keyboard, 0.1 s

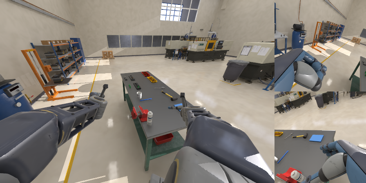R 236 364 434, -41 50 76, 91 26 32, 81, tips 13 -10 103, 18 89 104, 3 90 105, -11 90 102. L -218 301 483, 24 43 87, 96 5 -29, 0, tips 19 -39 68, 14 -45 106, 5 -37 63, -9 -34 58. Camera 844, 0 50 87, 100 0 0

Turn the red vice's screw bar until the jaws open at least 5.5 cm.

R> f3 L> d1 f4
